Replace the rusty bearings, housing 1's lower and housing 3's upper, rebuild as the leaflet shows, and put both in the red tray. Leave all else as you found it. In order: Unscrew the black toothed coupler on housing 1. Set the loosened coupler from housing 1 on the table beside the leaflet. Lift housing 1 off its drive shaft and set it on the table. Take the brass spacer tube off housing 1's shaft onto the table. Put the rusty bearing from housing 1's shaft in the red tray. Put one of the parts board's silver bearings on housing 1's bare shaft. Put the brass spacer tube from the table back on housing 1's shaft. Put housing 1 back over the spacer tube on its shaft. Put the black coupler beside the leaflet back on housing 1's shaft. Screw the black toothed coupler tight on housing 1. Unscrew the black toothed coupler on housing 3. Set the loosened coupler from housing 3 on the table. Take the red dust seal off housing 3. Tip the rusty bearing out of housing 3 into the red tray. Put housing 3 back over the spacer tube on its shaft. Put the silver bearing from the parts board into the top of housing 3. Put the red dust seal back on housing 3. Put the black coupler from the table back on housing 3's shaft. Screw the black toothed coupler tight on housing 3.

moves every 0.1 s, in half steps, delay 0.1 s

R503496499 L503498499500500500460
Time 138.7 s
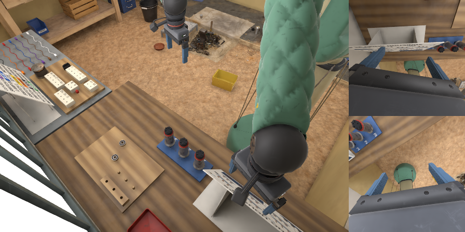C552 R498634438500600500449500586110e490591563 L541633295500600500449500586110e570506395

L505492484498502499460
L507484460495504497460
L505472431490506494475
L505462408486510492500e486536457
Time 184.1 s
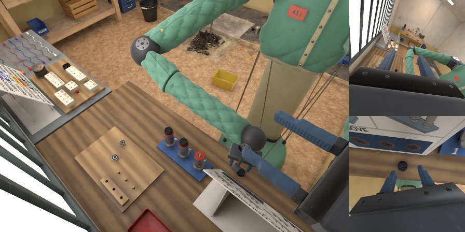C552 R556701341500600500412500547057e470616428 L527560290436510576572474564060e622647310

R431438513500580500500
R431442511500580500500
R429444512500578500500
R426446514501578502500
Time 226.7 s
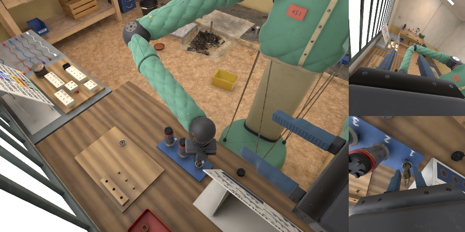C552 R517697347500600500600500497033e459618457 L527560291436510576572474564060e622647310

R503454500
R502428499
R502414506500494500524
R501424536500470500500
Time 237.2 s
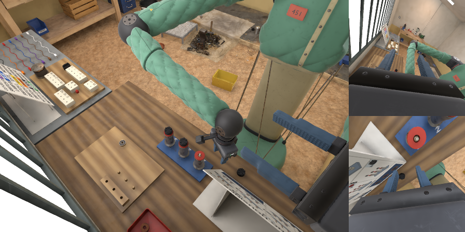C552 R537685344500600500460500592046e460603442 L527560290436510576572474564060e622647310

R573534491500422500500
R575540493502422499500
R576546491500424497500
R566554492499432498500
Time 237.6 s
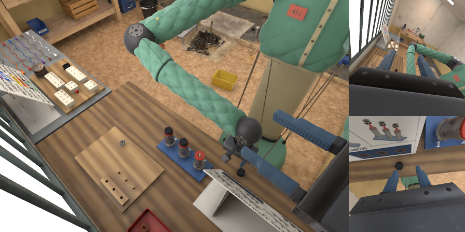C552 R556696341500600501412500548046e469607426 L527560291436510576572474564060e622646310

R545556494498450501500
R527546498500470500500
R511530501500488500500
R503516503
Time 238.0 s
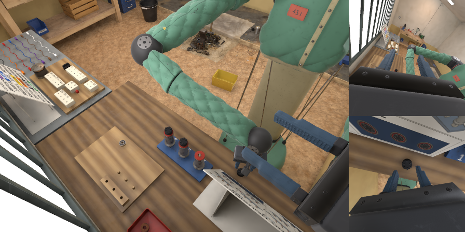C552 R562705340500600501403500524046e473611420 L527560290436510576572474564060e622646310

R501506504
R500502503
hold
hold
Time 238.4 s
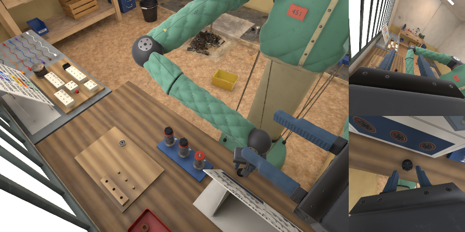C552 R562708340500600501403500524046e474612420 L527560290436510576572474564060e622646310

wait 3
R498496504
hold
hold
R501498504
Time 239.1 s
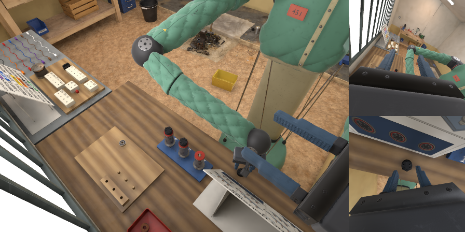C552 R562707340500600500403500524046e473612420 L527560290436510576572474564060e622646310

hold
R500500503
R501516502
R501532502
R500536503
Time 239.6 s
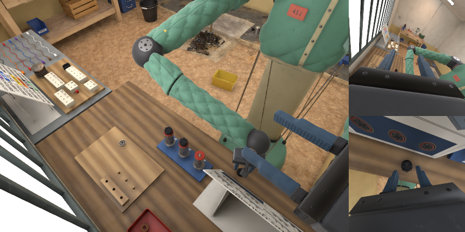C552 R562711341500600501403500524046e474615420 L527560290436510576572474564060e622646310

R500534503
R503526503
R501514502
R500504503
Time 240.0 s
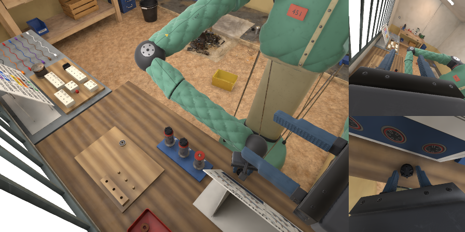C552 R562717341500600501403500524046e475618420 L527560290436510576572474564060e622646310

R500500503
hold
R501496502499500498460
R501496502499500498460
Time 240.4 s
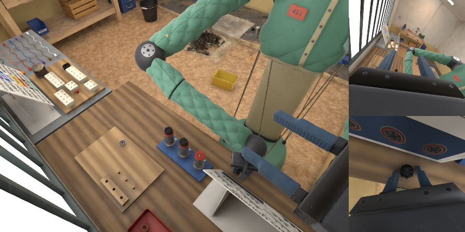C552 R562717341500600500403500524046e475618420 L527560290436510576572474564060e622646310

R500498503500500500460
R500498503500500500464
R500494503
R500480503
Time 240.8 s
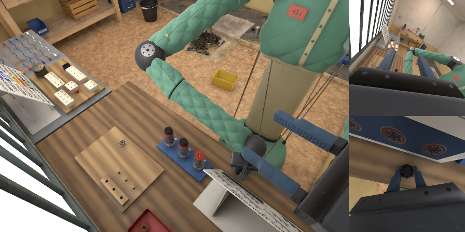C552 R562717341501600500403500524033e475618421 L527560290436510576572474564060e622646310

R501462502
R501448502
R503444503
R500462503
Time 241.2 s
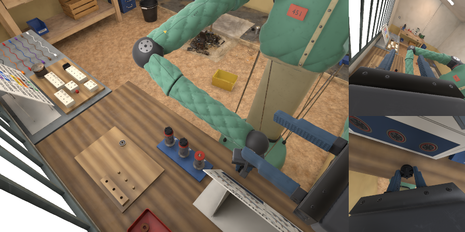C552 R562708341501600500403500524033e473613421 L527560290436510576572474564060e622646310

hold
hold
hold
hold
R498482504498496501500
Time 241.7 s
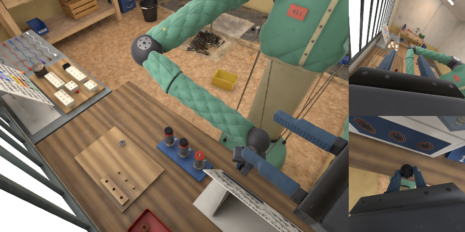C552 R562706341501600500403500524033e473612421 L527560290436510576572474564060e622646310

R488466505498492501500
R467448507500484500500
R444434510500476500500e470444530
R428428513500470500500
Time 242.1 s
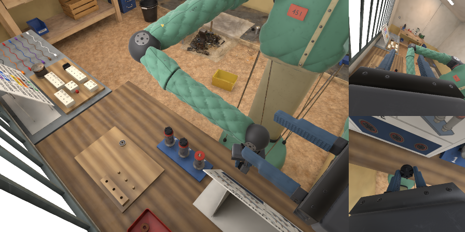C552 R557698341500600500401500515033e468603425 L527560290436510576572474564060e622647310

R418432517501466502500
R415438516501464502500
R411442514500462500500
R411446514500464500500
